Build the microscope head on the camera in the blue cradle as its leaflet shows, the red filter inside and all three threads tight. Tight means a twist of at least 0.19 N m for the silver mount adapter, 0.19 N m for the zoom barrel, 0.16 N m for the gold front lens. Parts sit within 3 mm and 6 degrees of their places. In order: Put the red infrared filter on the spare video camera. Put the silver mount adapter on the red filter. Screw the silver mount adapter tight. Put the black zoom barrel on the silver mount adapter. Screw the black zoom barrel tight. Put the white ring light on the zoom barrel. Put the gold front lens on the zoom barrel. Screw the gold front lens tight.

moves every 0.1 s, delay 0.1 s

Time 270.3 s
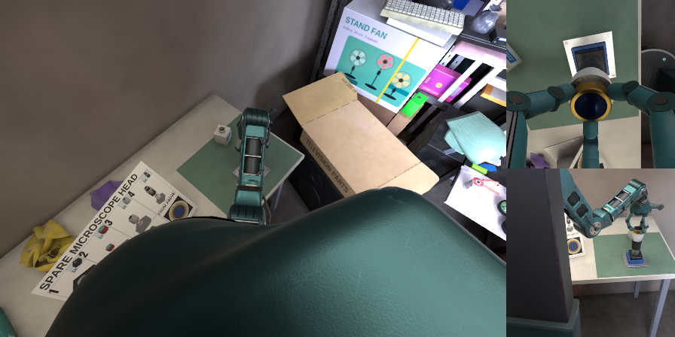C562 R499677366500600501517501401043t500470652i526515652m474515652e497636284

R501500500499452500500t500498500i501501500m498501500
R500500500500446500500t500498500i502501500m498501500
R500500500500445501500
R500500500500445501500
R500500501500445500500t500504500i497498500m503498500
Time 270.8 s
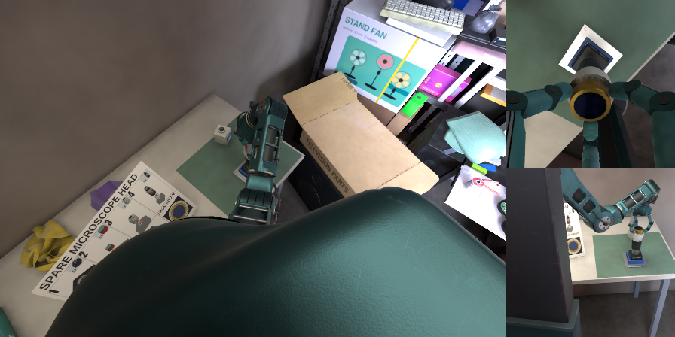C562 R499677366500600500588500453048t500468652i528516652m472516652e502631292

R500500501500445500500
R500499500499456501500m503498500
R500499500499477501500t500502499i496498498m504498498
R500499500500505500500t500507498i489494496m510494496
R500499500500533499500t500512495i484490492m516491493
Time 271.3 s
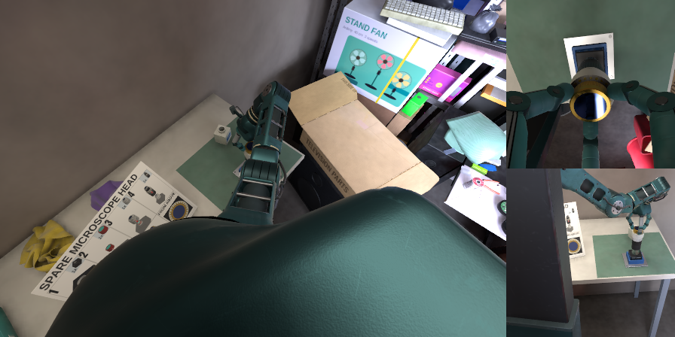C562 R499677366500600500598500521043t500470652i525515652m475515652e504619305

R500499499500549500500
R500499499500554500500i486492494m514492494
R500499500501555500500t500511496
R499499500501555500500
R500499499501555499500
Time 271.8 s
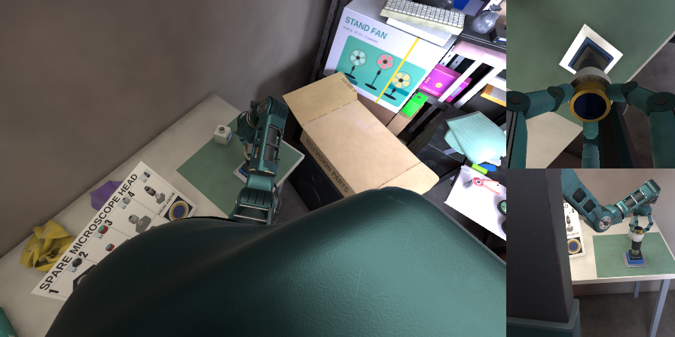C562 R499677366500600499576500435040t500471652i524514652m476514652e502630292

R500499499500555499500
R499499500501543500500t500506498i493496497m507496497
R499499501501523500500t500500501i499500500m501500500
R500499500500495500500t500499500i501500500m499500500
R500500500500468500500t500498500i501501500m499501500
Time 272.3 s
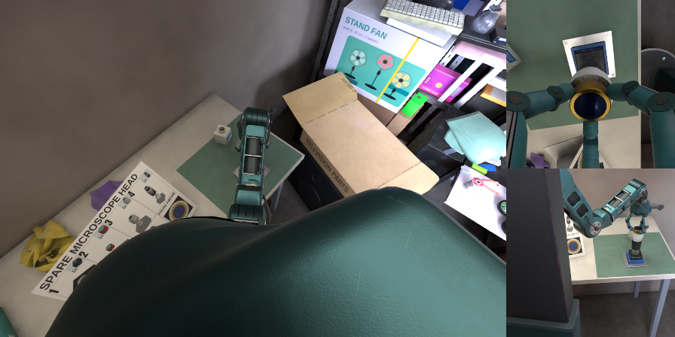C562 R499677366500600500516500401043t500470652i526515652m475515652e497635285

R500500500500452500500t500498499i501501499m498501499
R500500500500446500500i501501500m498501500
R500500500500444500500
R500500500500444500500i502501500m498501500
R500500500500445501500t500503501i497498501m503498501
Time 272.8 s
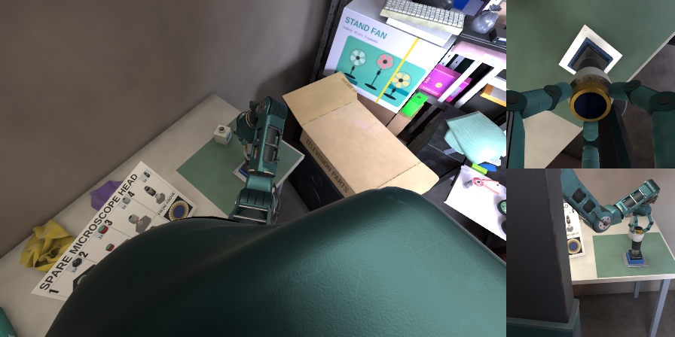C562 R499677366501600500588499453047t500468651i527516652m473516652e501631292

R500500500499445501500
R500499500499457500500t500503501
R499499500500478500500t500502499i497498498m503498498
R500500500500505500500t500507497i491495495m509495496
R500500500500532500500t500510496i486492494m513492494
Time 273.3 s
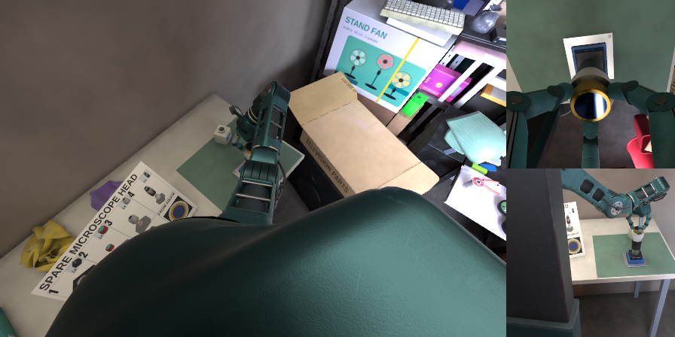C562 R499677366500600500598500521043t500470652i526515653m475515652e504620304

R500499499500550500500t500511496i485491494m514492494
R500499499500555500500t500511496m514492494
R500499500500556500500
R500499500501556500500
R500499500501556500500t500506498i493496497m507496497
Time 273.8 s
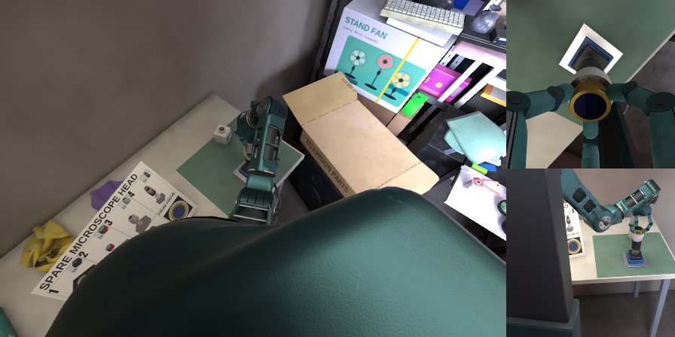C562 R499678366500600499575499434040t500471652i524514652m476514652e502630292

R499499499501555499500t500499500i500500501m501500500
R499499500501543499500i501501500m499500500
R500499500501521500500t500499500i501501500m499501500
Rt500498500i502501500m498501500
R500500500i502501500
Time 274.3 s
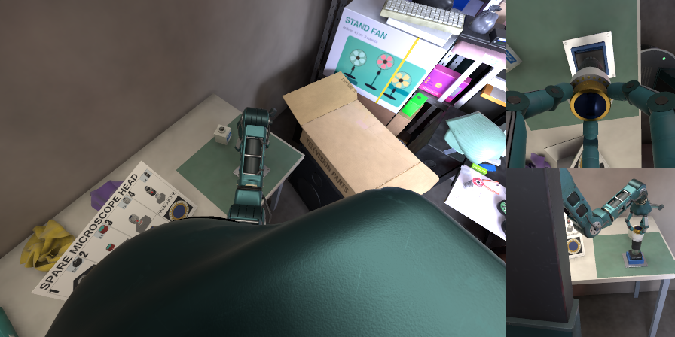C562 R499677366500600501514501401045t500469652i526515652m474515652e496635285

hold
hold
Rm499501500
R499501499i502501500m498501500
Rt500499500
hold
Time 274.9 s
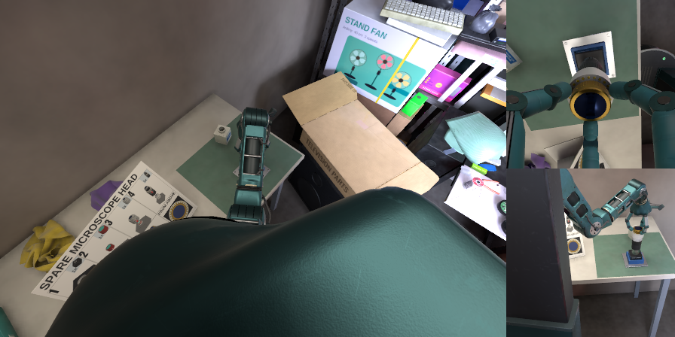C562 R499677366500600500515500401048t500467652i528516653m472516652e496636284

hold
hold
R500500499499478500500
R500500499499456500500m499500500
R501499501500447500500
R501500501500445501500
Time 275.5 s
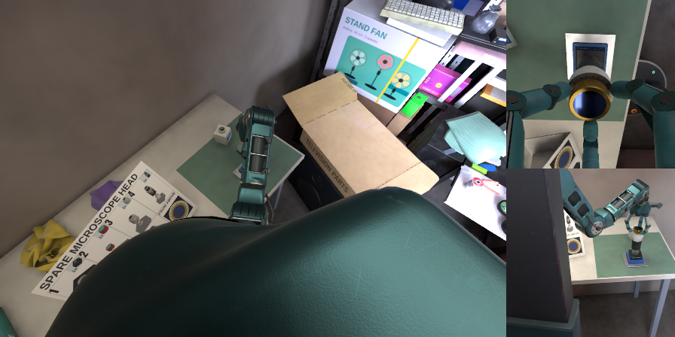C562 R499677366500600499545499411051t500466652i530517653m471517652e499634286

R501500501500445501500
R500500501500445501500t500502500i497498500m502499500
R500499500500445500500t500504500i495497500m504498500
R499499500500449500500
R499499500500467501500t500504500m504498500
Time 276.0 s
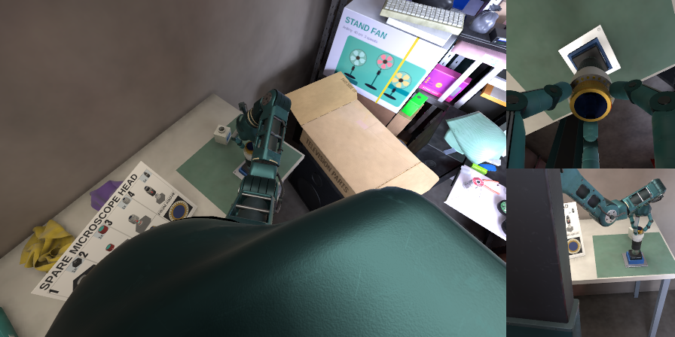C562 R499678366501600500600499492047t500468652i527516653m472516652e504624300

R500499500500490501500t500503499i494496497m505497498
R501500500500519500500t500507497i488493494m511494495
R500500500500542499500t500511495i483490492m515491493
R500499499500553500500t500511496i485491494m514492494
R500499499500555500500
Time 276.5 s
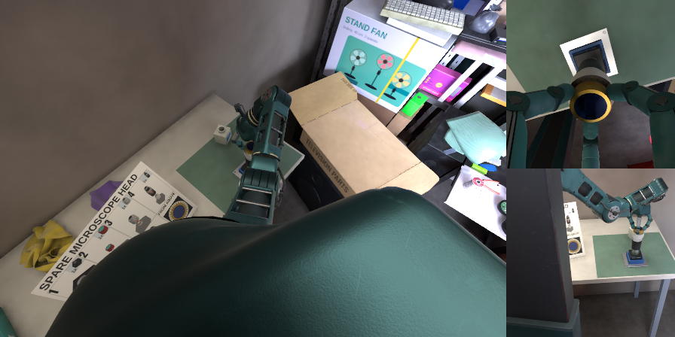C562 R499678366500600500600500491041t500471651i525514652m476514651e504624299

R500499499500555500500
R499499500501555500500
R499499500501555500500
R499499499501552499500t500508497i489493495m510494496
R500499499501534499500t500503499i496498499m503498499
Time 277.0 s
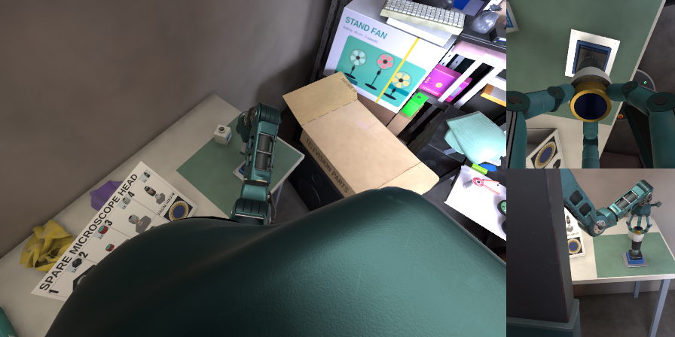C562 R499678366499600499553500415040t500471651i525514652m476514651e498634286

R500499500501510499500t500499500i501500500m499500500
R500499500500481499500t500499500i501501500m499501500
R501500500499458500500t500498500i501501500m499501500
R501500500500448500500i501501500m498501500
R501500500500446500500
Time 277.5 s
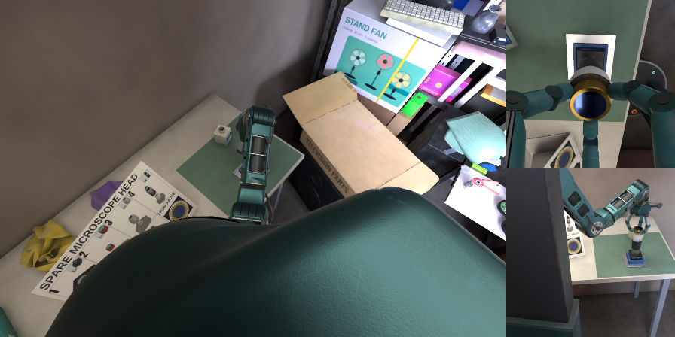C562 R499677366500600500545499411045t500468652i527515652m474515652e498634286

R500500500500445500500
R500499501500444501500t500498501i498499500m501499501
R500499501500445501500t500501500i497498499m502499500
R500499501500449500500t500506499i490494497m509495498
R499500500500467500500t500512496i485491494m514492494
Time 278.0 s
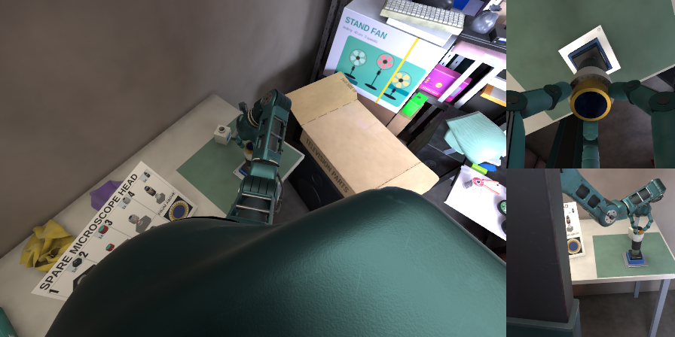C562 R499677366500600500600500492046t500467652i527515652m474515652e504624300

R499500500499490500500t500511496i485491493m514492493
R499500500500519500500i486492494m513492494
R500499499500542500500
R500499498500553500500
R499500499500555500500
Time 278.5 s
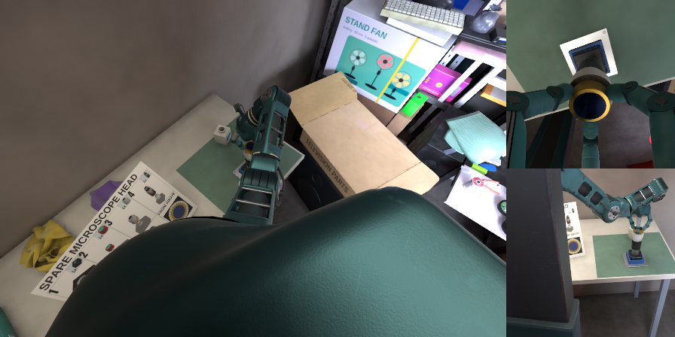C562 R499678366500600500600500491040t500470651i524514651m476514651e504624299

R499500500500555500500
R499499500501556500500
R499499500501556500500
R499499500501552500500t500508498i490494496m510494496
R500499500501534499500t500503499i496498499m503498499
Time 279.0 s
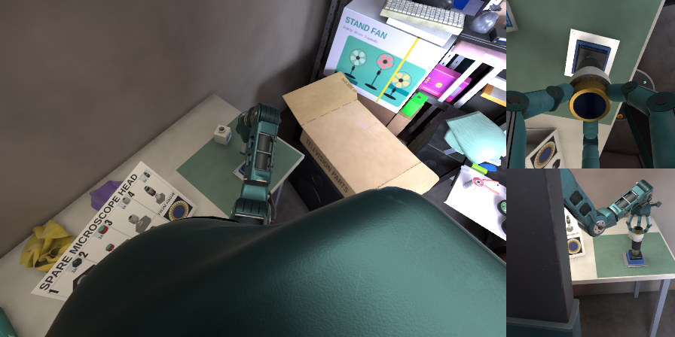C562 R499678366499600499544499410040t500470651i524514651m476514651e498634286

R500499500501511499500t500499500i501500500m499500500
R500500500500481499500t500499500m499501500
R500500500500458500500t500498500i501501500m499501500
R500500500500447500500
R501500501500444500500
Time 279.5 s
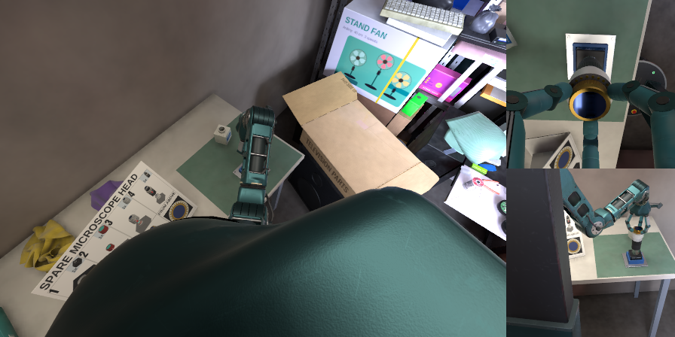C562 R499678366500600500545500411044t500468652i526515652m475514652e498634286

R501499501500444500500
R500499501500445501500t500501501i501501501m501500501
R500500501500445501500t500503501m501499501
R499500501500448501500t500504501
R499499500500467500500t500501500i498499500m501499500
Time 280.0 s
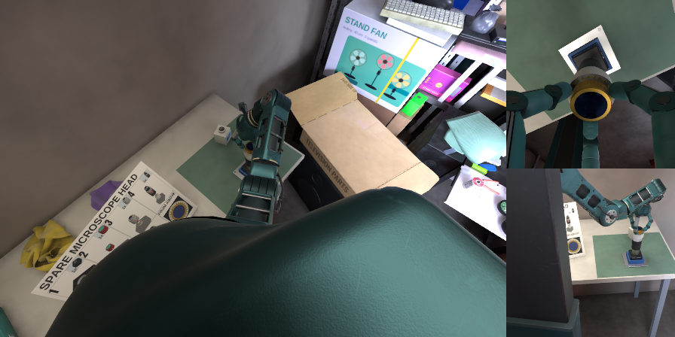C562 R499678366500600500600500494046t500468652i528516653m475515652e504624300

Rt500503499i493496498m506496498
Rt500508497i487492495m513493495
Rt500512495i482490492m518490492
hold
R500499500500500500500
R500499500500512500500
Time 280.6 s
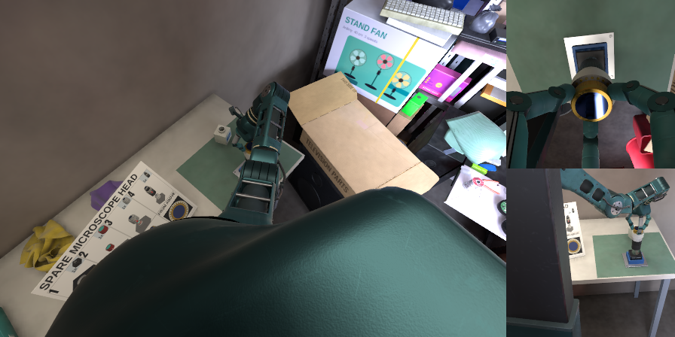C562 R499678366500600500597500523040t500472652i526515652m476514652e504620305

R500499500500533500500
R500499500500549500500
R500499499500554500500
R500499499501555500500
R500500500501555500500
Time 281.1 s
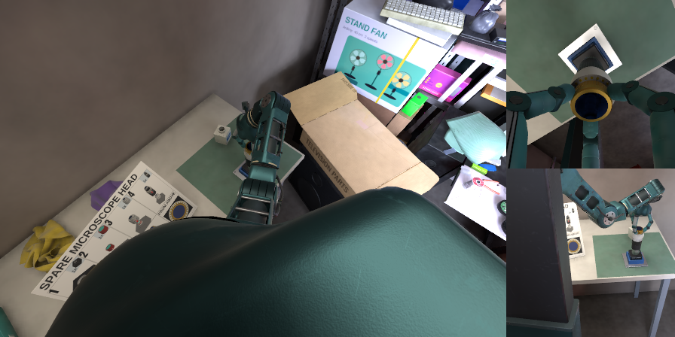C562 R499678366500600499592500461040t500472651i526515652m476514652e503628295

R500500500500555500500
R500499499500555500500
R499499499501543500500t500505498i492495497m508495497
R499499500501522500500t500500501i499500500m501500500
R500499500500495499500t500499500i501500500m499500500
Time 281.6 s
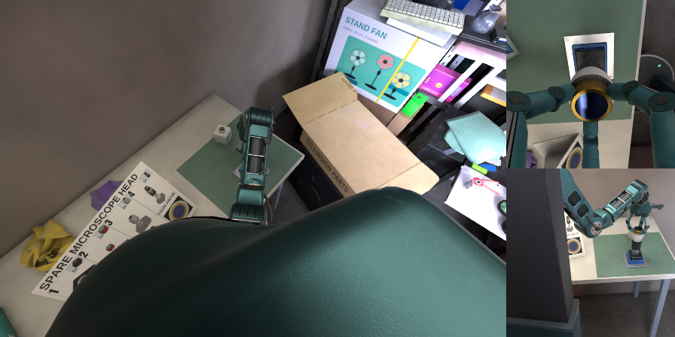C562 R499678366499600500520500402041t500471651i526515652m476514652e497635284

R501500499499468499500t500499500i501501500m499501500
R501500499499451500500t500498499i502501499m498501499
R500500500500446500500i502501500m498501500
R500500500500445501500t500499500m498501500
R500500500500445501500t500499500
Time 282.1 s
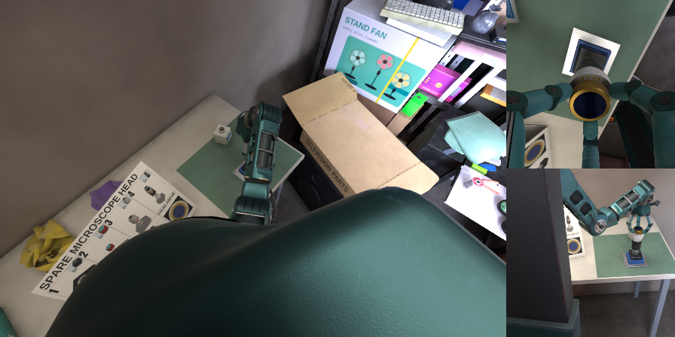C562 R499678366501600500570499428047t500468652i528516652m474515652e500632289

R500500500500445501500t500503501i497498500m503498500
R500500500500445500500m503498500
R499499501500457500500t500504500i496498500
R499499500499477501500t500502499i497498499m503498499
R500500500499505500500t500506497i491495496m510494495
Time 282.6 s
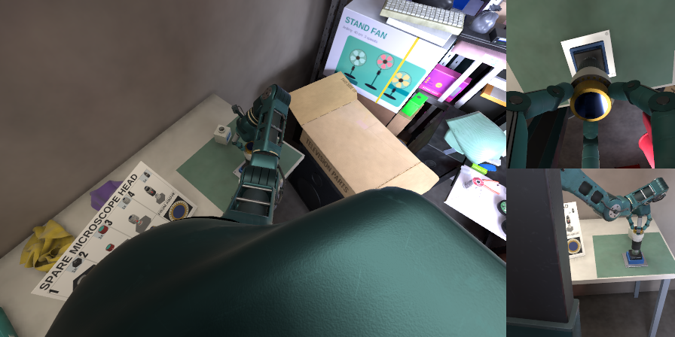C562 R499678366500600501599500516044t500470653i527515652m475515653e504621303

R500500500500533500500t500511495i485491493m516491492
R500499499500549500500t500511496i485491494m516491493
R500499499500555500500
R500499500500556500500
R499499500501556500500
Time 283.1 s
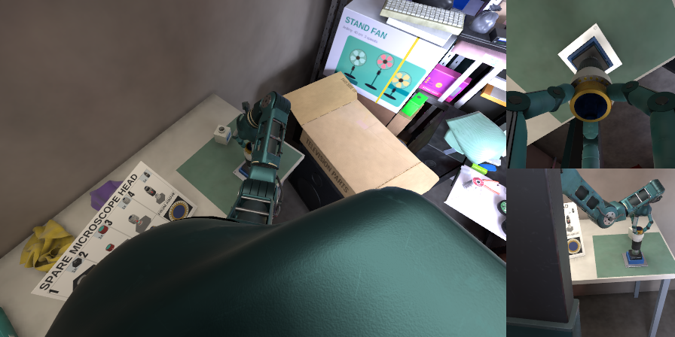C562 R499678366500600499592500460040t500471651i525514651m476514652e503628295

R500499499501556499500t500505498i493496497m508495497
R500499499501556499500t500501500i499500500m501500500
R500499500501543500500t500499500i501500500m499500500
R500499500501521500500t500499500i501501500m499501500
R500499500t500498500i502501500m498501500
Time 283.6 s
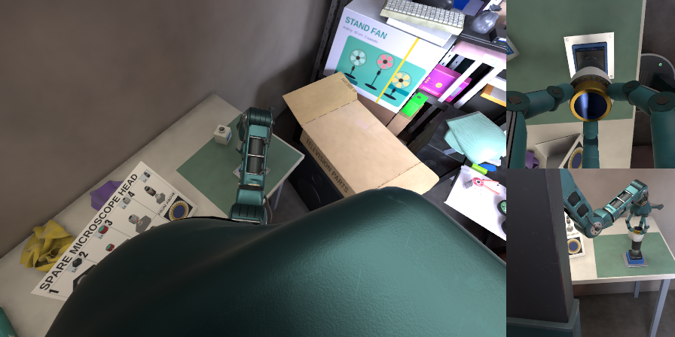C562 R499678366499600500519500402043t500470652i526515652m475515652e497635285

hold
hold
Ri501501500m498501500
R500500500500496499500t500499500m498501500
R500501499499478499500t500498500i502501500m498501500
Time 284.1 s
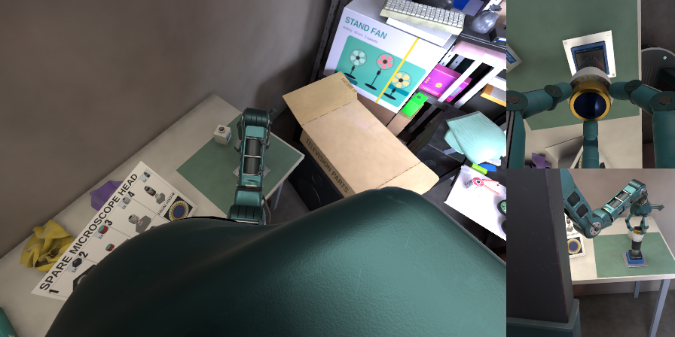C562 R499677366499600500514501401047t500468652i528516652m473516652e496636284

R500501499499458500500
R501500501500448501500m499501500
R501499501500445501500
R500499501500445500500
R500500501500445500500t500501500i498499500m502499500
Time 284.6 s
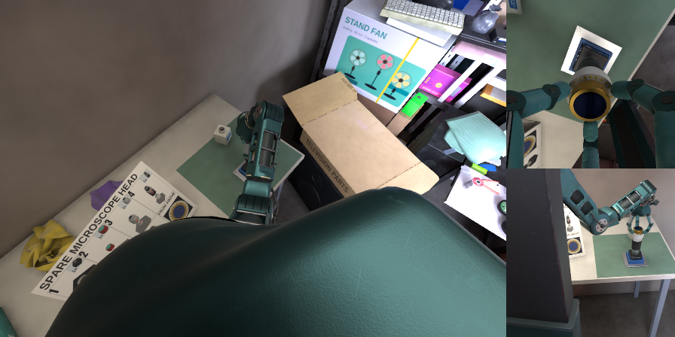C562 R499678366500600499577499436052t500466652i530517652m471517652e501632291

R500500500500445501500t500507500i494496500m504498500
R500499500500449501500t500509500i492495500
R500499500500467501500t500504500i497498500m504498500
R499500500499490500500t500498500i502501500m504498500
R500500500499519500500t500505498i493496497m508496497
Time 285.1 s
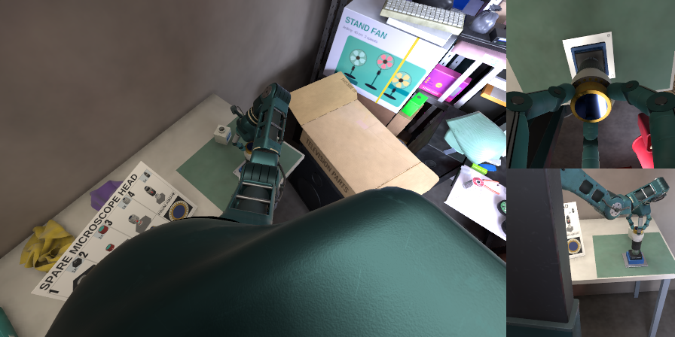C562 R499678366500600500598500520043t500471652i526515653m473515653e504620304

R500500499500542500500t500512496i484491494m514492494
R500500499501553500500t500518493i478487490m520489490
R500499499500555500500
R500499499500555500500
R500499500500556499500
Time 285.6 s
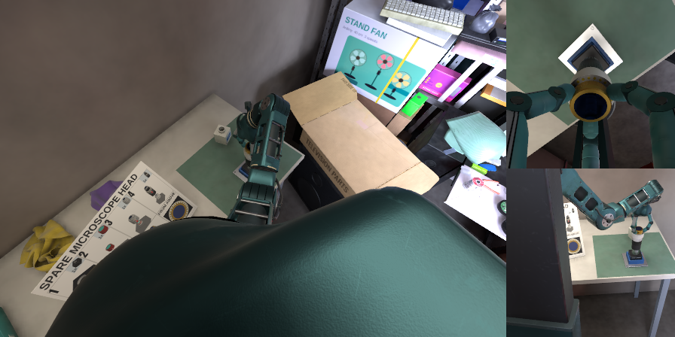C562 R499678366500600499588500452040t500472652i525514652m476514652e502629293

R500499499500556499500t500516494
R499500500501553500500
R500500500502535500500m517490492
R500500500501515499500
R500500499500505499500
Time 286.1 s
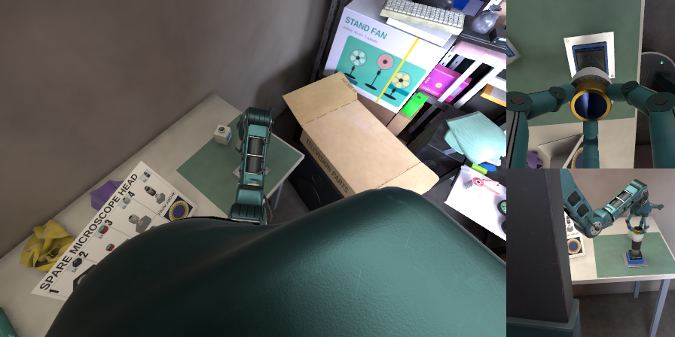C562 R499678366499600500519501402040t500472652i525514652m476514651e497635285

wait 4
R501500499
hold
hold
Rt500508497i489494496m509494497
Rt500501500i499500500m501500500
Rt500499500i501500500m499500500
Rt500499500i501501500m498501500
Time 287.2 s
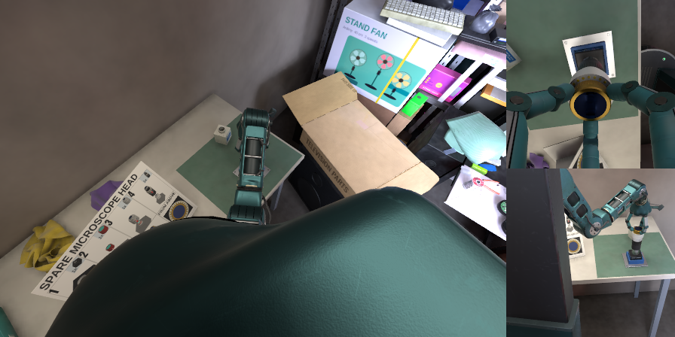C562 R499677366500600500516500401041t500470652i525515652m476514652e496636284

Rt500499500i502501500m498501500
Rt500498500i502501500m498501500
Rt500496499i504502500m496502500
Rt500495499m496502500
Rt500497500
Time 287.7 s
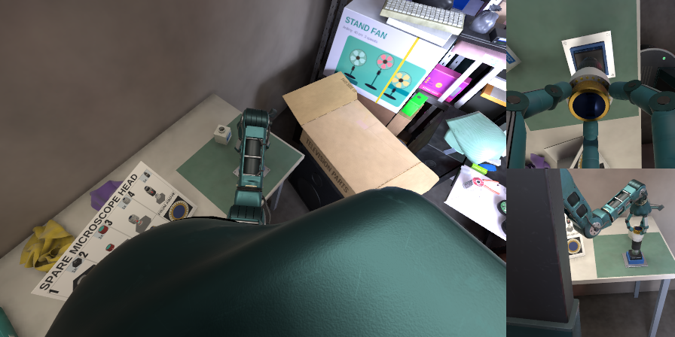C562 R499678366500600500514500401048t500467652i528516652m473516652e496636284

Rm498501501
hold
Rt500501500
Ri501500500
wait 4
R500500501
hold
hold
